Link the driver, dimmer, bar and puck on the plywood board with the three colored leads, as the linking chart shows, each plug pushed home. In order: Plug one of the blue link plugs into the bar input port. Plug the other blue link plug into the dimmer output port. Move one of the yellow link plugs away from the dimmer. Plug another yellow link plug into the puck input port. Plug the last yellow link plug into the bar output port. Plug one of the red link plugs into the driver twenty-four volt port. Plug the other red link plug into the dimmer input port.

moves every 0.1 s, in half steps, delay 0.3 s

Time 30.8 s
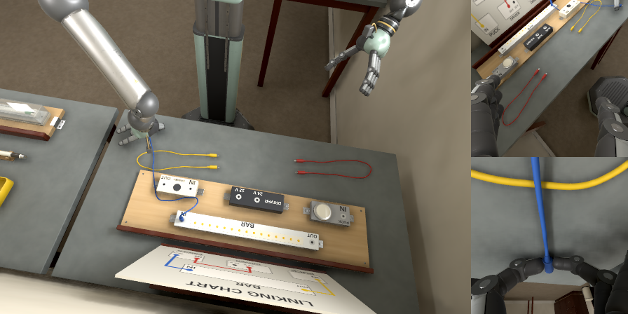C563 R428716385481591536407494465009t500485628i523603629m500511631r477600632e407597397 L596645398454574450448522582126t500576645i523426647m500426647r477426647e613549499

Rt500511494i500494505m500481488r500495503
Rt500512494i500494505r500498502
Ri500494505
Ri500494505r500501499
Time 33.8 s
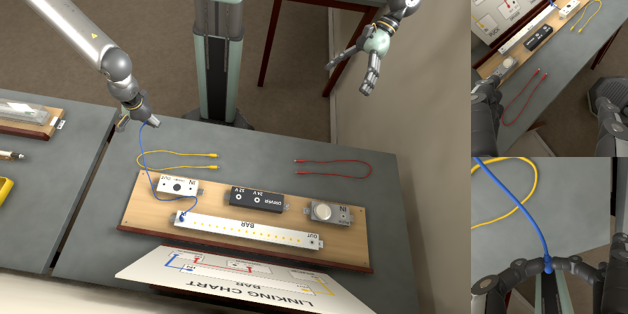C563 R434692380503599516416494554006t500485629i523589640m500509631r477578645e379585408 L596645398454574450448522582126t500576645i523426647m500426647r477426647e613549499

R514486481495588482500t500522484m500468470
R513488480499586479500
R513490480499584477500e467522533
R513492480503582475500e472520530
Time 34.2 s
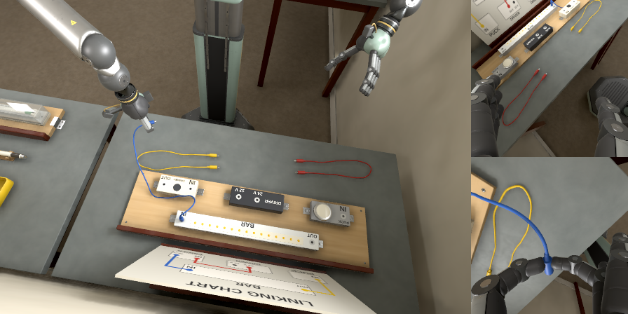C563 R438689375518598501468505594005t500486629i523589640m500509631r477578645e368590416 L596645398454574451448522582126t500576645i523426647m500426647r477426647e613549499

R514492477506582472500
R514492477511582469500
R511492476512582466500
R510494475512580464500
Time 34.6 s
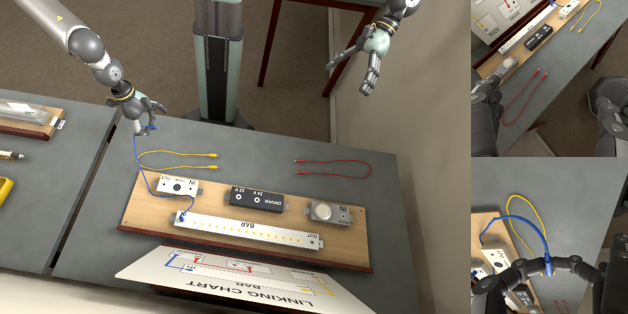C563 R442687370531594486531504595005t500486629i523589640m500509631r477578645e362596423 L596645398454574451448522582126t500576645i523426647m500426647r477426647e613549499

R511496476516578461500
R513498475519576459500
R512498474521574458500e492528522
R510498472521572455500e494528520
